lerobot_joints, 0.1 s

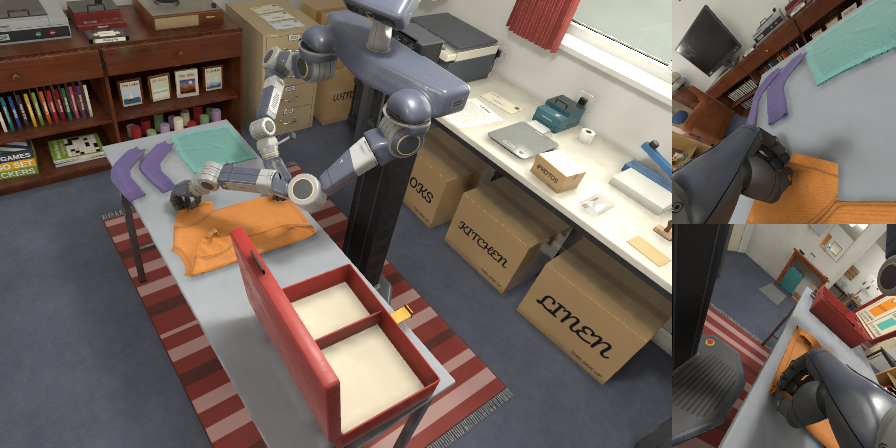R joints 92 63 -139 116 81 -42 -68, 220 -137 13, 0 7 -100, -1 100 7, 4, tips 16 42 120, 21 59 123, 4 62 124, -12 62 121, -28 64 110. L joints -19 57 -62 35 68 -41 -30, 524 -213 14, 1 -4 -100, -34 94 -4, 2, tips 16 -43 120, 21 -59 123, 4 -63 123, -13 -62 122, -28 -64 110. Torso joints 577. Base. Camera 932 960 1120, -49 -54 -68, -81 56 13
{"right_j1.pos": 92.2, "right_j2.pos": 62.5, "right_j3.pos": -139.2, "right_j4.pos": 116.4, "right_j5.pos": 80.8, "right_j6.pos": -41.7, "right_j7.pos": -67.9, "right_grip.pos": 4, "right_thumb_x.pos": 16.1, "right_thumb_y.pos": 41.7, "right_thumb_z.pos": 120.2, "right_index_x.pos": 20.9, "right_index_y.pos": 59.2, "right_index_z.pos": 123.1, "right_middle_x.pos": 4.1, "right_middle_y.pos": 62.0, "right_middle_z.pos": 123.5, "right_ring_x.pos": -12.2, "right_ring_y.pos": 61.7, "right_ring_z.pos": 121.3, "right_little_x.pos": -27.7, "right_little_y.pos": 63.6, "right_little_z.pos": 109.5, "left_j1.pos": -19.4, "left_j2.pos": 57.1, "left_j3.pos": -62.2, "left_j4.pos": 34.8, "left_j5.pos": 68.2, "left_j6.pos": -41.0, "left_j7.pos": -29.6, "left_grip.pos": 2, "left_thumb_x.pos": 16.3, "left_thumb_y.pos": -43.4, "left_thumb_z.pos": 119.7, "left_index_x.pos": 21.0, "left_index_y.pos": -58.9, "left_index_z.pos": 123.2, "left_middle_x.pos": 4.1, "left_middle_y.pos": -62.6, "left_middle_z.pos": 123.4, "left_ring_x.pos": -12.7, "left_ring_y.pos": -62.0, "left_ring_z.pos": 121.7, "left_little_x.pos": -27.5, "left_little_y.pos": -63.6, "left_little_z.pos": 109.5, "t1.pos": 576.5, "forward.pos": 0.0, "left.pos": 0.0, "turn_left.pos": 0.0}

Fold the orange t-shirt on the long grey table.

{"right_j1.pos": 91.9, "right_j2.pos": 62.1, "right_j3.pos": -139.3, "right_j4.pos": 116.2, "right_j5.pos": 80.2, "right_j6.pos": -41.6, "right_j7.pos": -67.3, "right_grip.pos": 1, "right_thumb_x.pos": 16.1, "right_thumb_y.pos": 44.5, "right_thumb_z.pos": 119.7, "right_index_x.pos": 20.9, "right_index_y.pos": 56.2, "right_index_z.pos": 122.7, "right_middle_x.pos": 4.1, "right_middle_y.pos": 60.0, "right_middle_z.pos": 123.5, "right_ring_x.pos": -12.2, "right_ring_y.pos": 59.9, "right_ring_z.pos": 121.2, "right_little_x.pos": -27.6, "right_little_y.pos": 61.9, "right_little_z.pos": 109.5, "left_j1.pos": -18.8, "left_j2.pos": 56.8, "left_j3.pos": -62.4, "left_j4.pos": 35.5, "left_j5.pos": 67.9, "left_j6.pos": -41.2, "left_j7.pos": -29.4, "left_grip.pos": 0, "left_thumb_x.pos": 16.3, "left_thumb_y.pos": -45.8, "left_thumb_z.pos": 119.8, "left_index_x.pos": 21.1, "left_index_y.pos": -56.2, "left_index_z.pos": 123.1, "left_middle_x.pos": 4.1, "left_middle_y.pos": -60.8, "left_middle_z.pos": 123.5, "left_ring_x.pos": -12.7, "left_ring_y.pos": -60.8, "left_ring_z.pos": 121.7, "left_little_x.pos": -27.7, "left_little_y.pos": -62.2, "left_little_z.pos": 109.5, "t1.pos": 576.5, "forward.pos": -0.2, "left.pos": 0.1, "turn_left.pos": 0.0}
